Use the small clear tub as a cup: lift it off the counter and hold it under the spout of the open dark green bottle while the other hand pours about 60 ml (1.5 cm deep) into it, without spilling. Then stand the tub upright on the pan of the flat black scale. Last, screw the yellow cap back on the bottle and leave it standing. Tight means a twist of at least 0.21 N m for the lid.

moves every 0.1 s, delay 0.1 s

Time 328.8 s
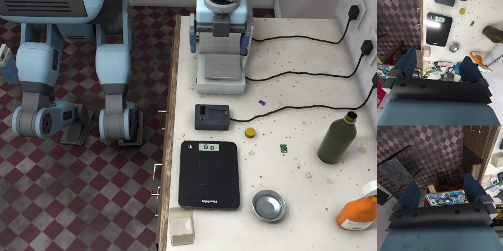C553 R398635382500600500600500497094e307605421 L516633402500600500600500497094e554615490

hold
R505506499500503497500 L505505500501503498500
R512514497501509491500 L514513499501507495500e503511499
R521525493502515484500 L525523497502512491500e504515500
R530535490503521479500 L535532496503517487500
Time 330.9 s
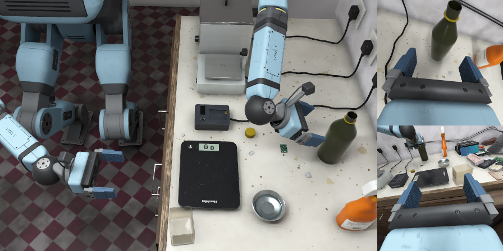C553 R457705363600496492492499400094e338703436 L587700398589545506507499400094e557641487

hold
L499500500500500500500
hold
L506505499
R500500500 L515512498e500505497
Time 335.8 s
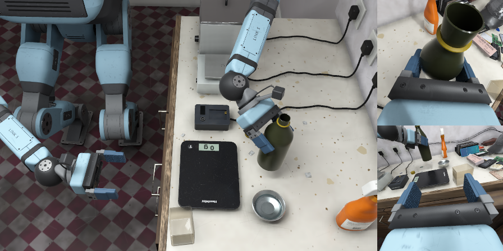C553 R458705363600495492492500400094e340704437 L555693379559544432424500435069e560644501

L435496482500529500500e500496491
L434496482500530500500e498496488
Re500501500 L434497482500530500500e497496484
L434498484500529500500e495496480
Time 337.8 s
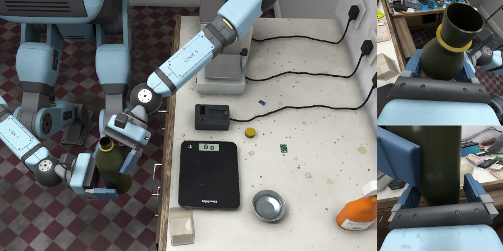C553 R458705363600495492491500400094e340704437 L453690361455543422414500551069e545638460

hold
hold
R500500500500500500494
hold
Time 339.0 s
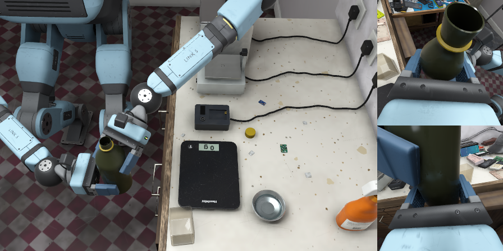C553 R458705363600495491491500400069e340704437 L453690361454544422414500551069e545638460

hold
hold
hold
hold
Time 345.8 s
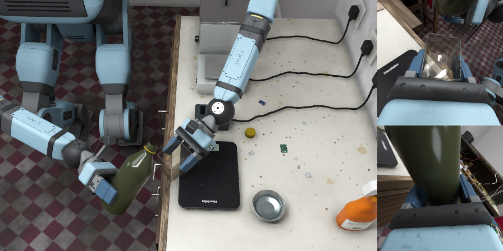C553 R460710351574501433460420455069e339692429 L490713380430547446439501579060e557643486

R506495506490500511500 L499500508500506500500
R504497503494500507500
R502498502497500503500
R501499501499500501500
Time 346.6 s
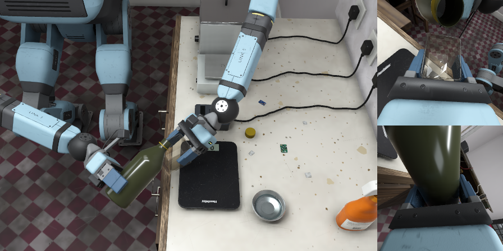C553 R463708354573502432475408471069e340685426 L490713384425547453447500585060e557644487

R498496498496499504500
R497492497492499508500
R497490497492500508500
R498490499493500508500
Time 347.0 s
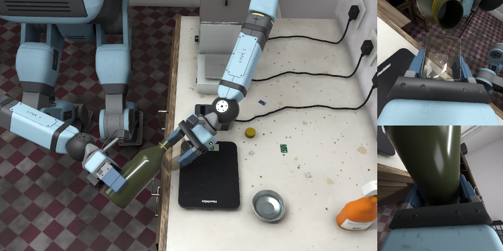C553 R463706353574502432481405476069e340682424 L490713384425547453447500585060e557644487

R498490499493500508500
R499490499493500507500
R500490499493500506500
R500489500494500506500
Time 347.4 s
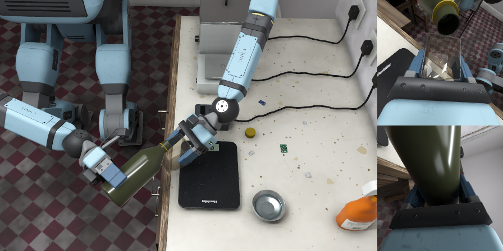C553 R462702353573504432493401487069e339675421 L490713384425547453447500585060e557644487

R500489501494500506500
R500491500494500506500
R501491500495500505500
R501492501496500505500
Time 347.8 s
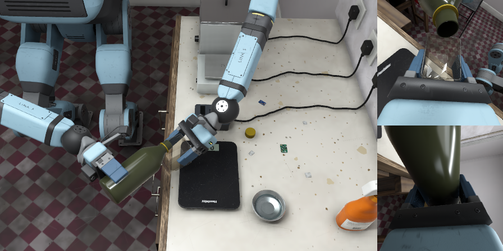C553 R462698352573504432503400498069e339667419 L490713384425547453447500585060e557644487

R500493501497500503500
R500496501498500501500
R500498500499500501500
R500498500
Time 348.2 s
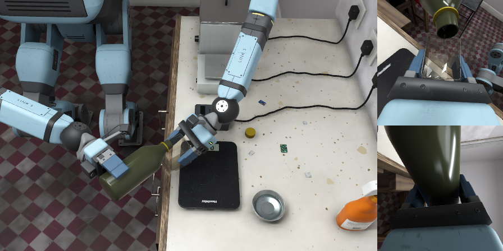C553 R462695353573504431508400502069e339664419 L490713384425547453447500585060e557644487

R500497500499500500500
R500498500499500500500
R500498500
R500498500500500501500
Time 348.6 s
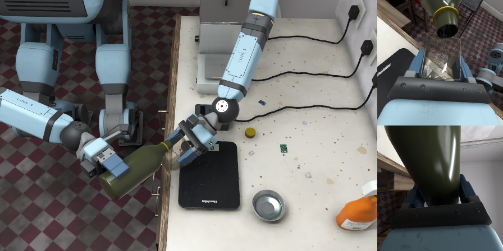C553 R462695353573504431509400503069e339664418 L490713384425547453447500585060e557644487

R500498501499500501500
R501498501499500501500
R500498500
R500498500499500501500
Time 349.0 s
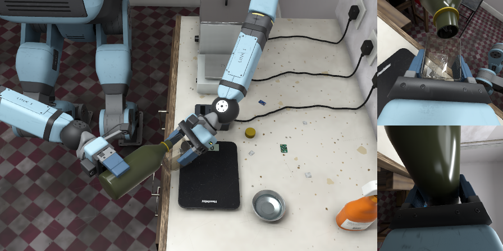C553 R462694353573504431510401504069e339662418 L490713384425547453447500585060e557644487

R500498500
R500497501
R500497501499500500500
R500498500499500501500
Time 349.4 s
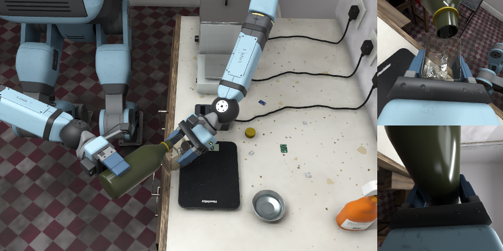C553 R462693353572505431511401505069e339661418 L490714384425547453447500585060e557644487

R500498500
hold
R500499501500500500500
hold
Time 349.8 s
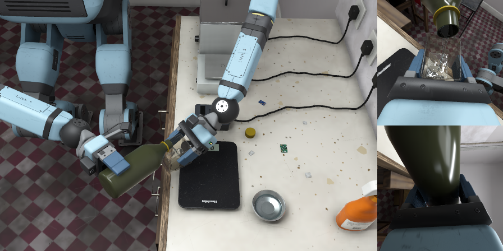C553 R462693353572505431513401506069e339660418 L490713384425547453447500585060e557644487

R500499500
hold
hold
hold
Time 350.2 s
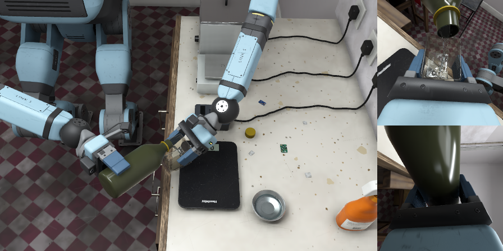C553 R462692353572505431513401507069e339660418 L490714384425547453447500585060e557644487

hold
hold
hold
hold
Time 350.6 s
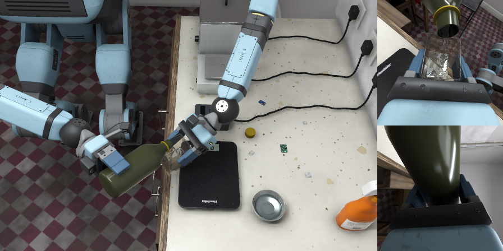C553 R462692353572505431513401507069e339660418 L490714384425547453447500585060e557644487

hold
hold
hold
hold
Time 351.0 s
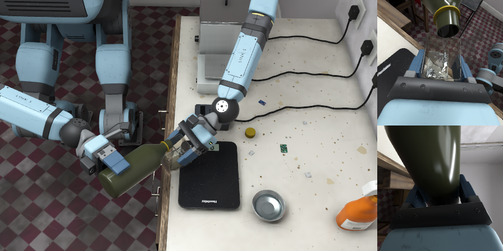C553 R462692353572505431513401507069e339660418 L490714384425547453447500585060e557644487

hold
hold
hold
hold
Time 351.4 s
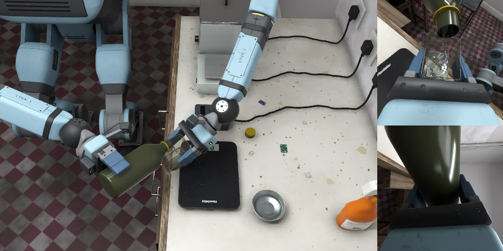C553 R462692353572505431513401507069e339660418 L490714384425547453447500585060e557644487

hold
hold
hold
hold
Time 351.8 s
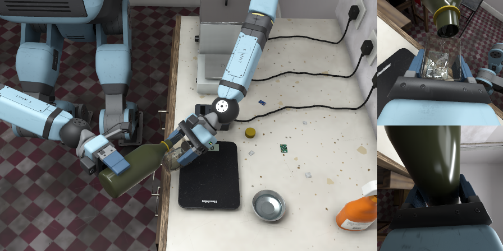C553 R462692353572505431513401507069e339660418 L490714384425547453447500585060e557644487

hold
hold
hold
hold
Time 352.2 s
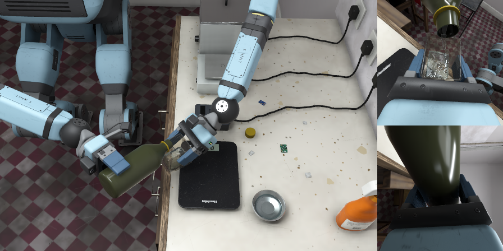C553 R462692353572505431513401507069e339660418 L490714384425547453447500585060e557644487

hold
hold
hold
hold
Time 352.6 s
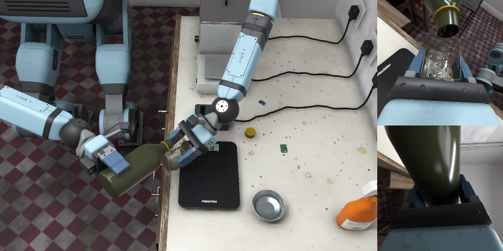C553 R462692353572505431513401507069e339660418 L490714384425547453447500585060e557644487

hold
hold
R499506499503500497500
R498513499507500493500
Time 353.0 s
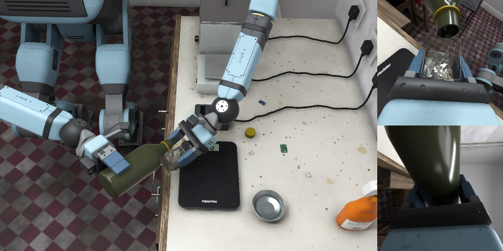C553 R462693353573505431512401506069e339661418 L490713384425547453447500585060e557644487

R498517498509500490500
R499517499510500489500e498533508
R500517500511500488500e499532509
R500515501511500488500e501528509
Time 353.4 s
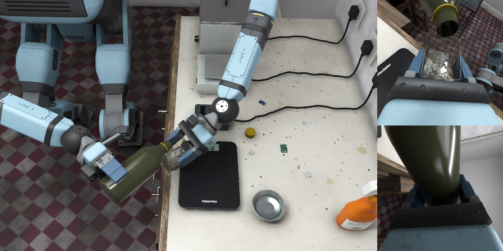C553 R462699353573504432500400494069e338671420 L490714384425547453447500585060e557643487

R501512501509500491500
R501508502507500493500
R501504501
hold
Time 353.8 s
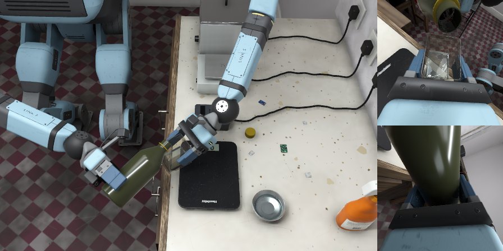C553 R462705353574503432485403480069e339681424 L490713384425547453447500585060e557643487

R500500500
hold
hold
hold
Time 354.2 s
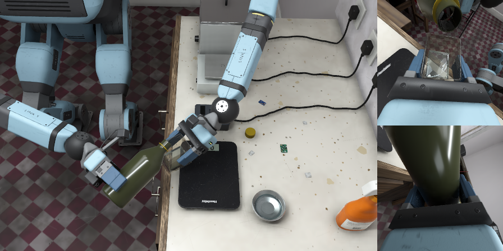C553 R462705353573503432485403479069e339681424 L490713384425547453447500585060e557643487

hold
hold
hold
hold
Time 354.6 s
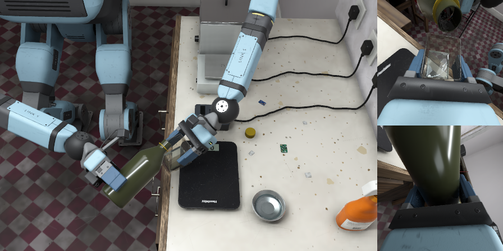C553 R462705353574503432485403479069e339681424 L490714384425547453447500585060e557643487

hold
hold
hold
hold
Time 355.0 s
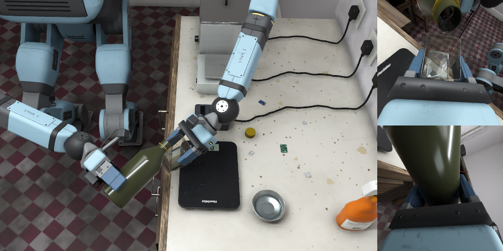C553 R462705353574503432485403479069e339681424 L490714384425547453447500585060e557643487

R499501500503500496500 L511501496500502500500
R498504499507500493500 L525503491500505500500
R498507497510500489500 L539505486500507500500
R498509497513500486500 L547507483500508500500
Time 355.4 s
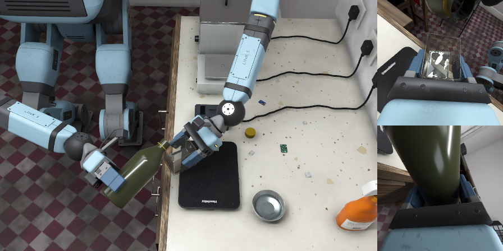C553 R462706352574502432478406473069e339686426 L497714381423547457452500588060e556644485

R497510497515500484500 L541510485500507500500
R496510496516500483500 L528513490500505499500
R496509498517500483500 L514512495500503499500
R497508502517500483500 L505510498
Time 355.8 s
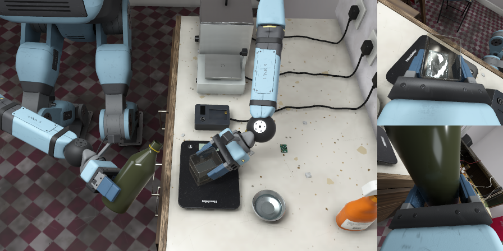C553 R461710351574500433459421455069e340694430 L512718376419547465460500592060e555646479

R499503513517498483500 L500506500
R500499523517496484500
R503497528517496484500
R507498530517495484500
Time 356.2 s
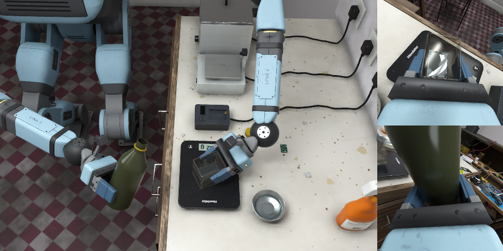C553 R460712358576499435443452433069e337705437 L514721376419548465461500592060e554647477

R512499531517494485500
R514499531516494485500
R516499528515495487500
R515500523512496489500
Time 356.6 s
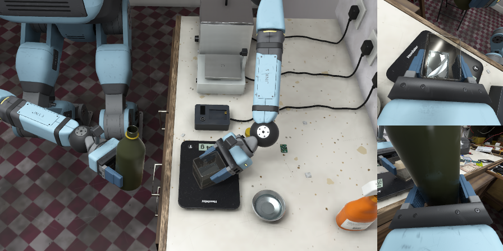C553 R464712370581497441441481421069e338711442 L514721376419548465461500592060e554647477

R511500515508498492500
R507501509505499495500
R504500505
hold
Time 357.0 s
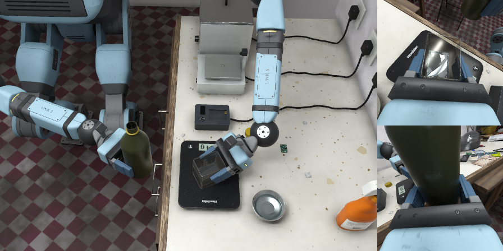C553 R470712377582494444444500417069e343716449 L514721376419548465461500592060e554647477

hold
hold
hold
L500500500500500500526
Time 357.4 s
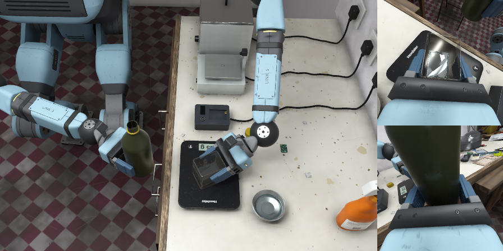C553 R470712377582494444443500418069e343716449 L514721376419547465461500592060e554647477

hold
hold
hold
hold
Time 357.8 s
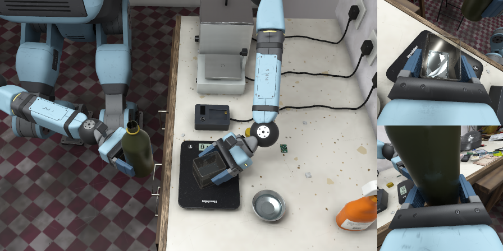C553 R470712377582494444443500418069e343716449 L514721376419547465461500592083e554647477

hold
L505498502500500500508
L515494506
L526490511501500499500
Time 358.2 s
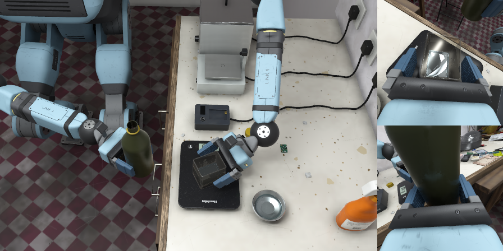C553 R470712377582494444443500418069e343716449 L514721376419548465461500592094e554647477

L534487515503499497500
L540489519510496491497
L546492523519491482500
L544496529525487475497
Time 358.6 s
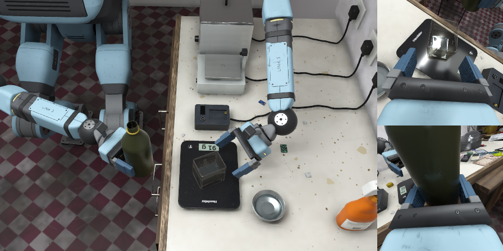C553 R470712377582494444443500418069e343716449 L531716384426559468456494590091e558644490

L537498535527485472500
L528501542526483470497
L520502548524481468500
L512505549520482470497
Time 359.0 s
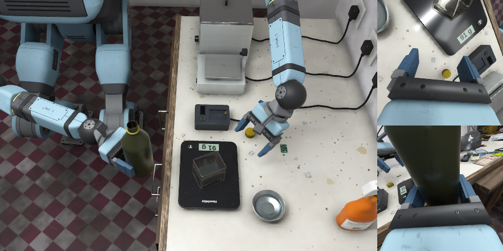C553 R470712377582494444443500417069e343716449 L545715397459590482435485575085e560643501

L505509544515484474500
L501513532510489482497
L500516515504495492500
L499513504501499498497
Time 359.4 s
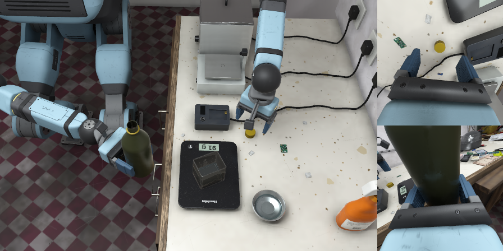C553 R470712377582494444443500418069e343716449 L549720416499600499416500554079e561646512

L499506500
L499501500501501500497
L500500500
L500500500500500500497
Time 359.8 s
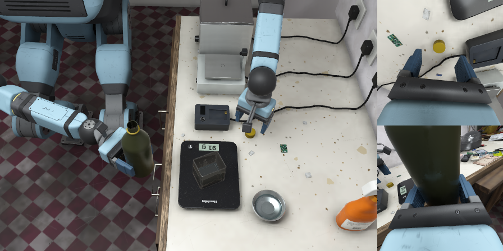C553 R470712377582494444443500418069e343716449 L548722417500600500416500554073e561646511

hold
L500500500500500500497
hold
L500500500500500500497
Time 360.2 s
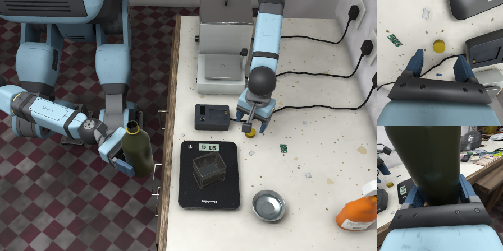C553 R470712377582494444443500418069e343716449 L548722417500600500416500554067e561646511

hold
L500500500500500500497
hold
L500501500500498500497
